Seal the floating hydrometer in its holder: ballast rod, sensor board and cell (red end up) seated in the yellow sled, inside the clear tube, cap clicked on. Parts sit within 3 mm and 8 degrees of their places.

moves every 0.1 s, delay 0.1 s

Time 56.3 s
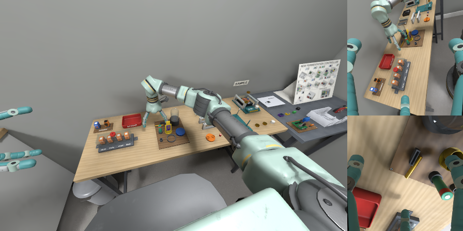C545 R474631375499600500514500401142t500418647i570540647m430540647e534571337 L408565292570542558567491426142t500582647i571459647m429459647e363586204

Rt500506500i497498500m503498500
R501498499501500499500t500513500i490494500m510494500
Rt500512500
R501499498t500509499i492495499m509495499
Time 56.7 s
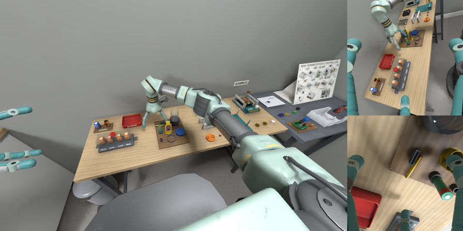C545 R474631375500600500514500401130t500427647i563537648m437537647e534571337 L408565292570542558567491426142t500582647i571459647m429459647e363586204

Rt500506499i492495499m509495499
Rt500505500i491495500m509494500
R502500499t500505500i490495500m510494500
Rt500507500i490494500m511494500
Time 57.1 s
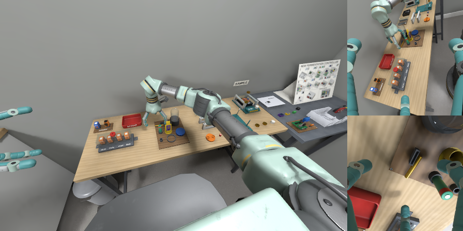C545 R473631374500600501514501401108t500435647i553530647m448530647e534571337 L408565292570542558567491426142t500582647i571459647m429459647e363586204

R502501498t500508500i490495500m510494500
R502501498t500508500i490494500m510494499
R502501498t500508500i490494496m510494494
R502501498t500508500i490494492m510494491
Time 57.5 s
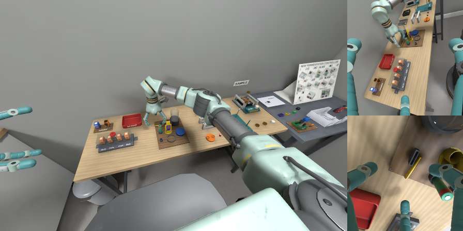C545 R474631374500600501514501401083t500445647i541524647m460523646e534571337 L408565292570542558566491426142t500582647i571459647m429459647e363586204

R502501498t500508500i490494488m511494488
R502502498t500511495i490494490m510494492
R502502498t500512491i490494493m510495495
R502502498t500512489i491495497m509495498
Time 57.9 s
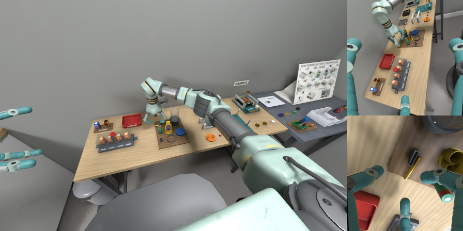C545 R474632374500600501514501401057t500455645i529517635m473516634e535572337 L408565292570542558567491426142t500582647i571459647m429459647e363586204

R502502498t500512491m505497499
R502502498t500509495i495497500m505497500
R502502498t500507497i496498500
R502502498t500505499m503498500
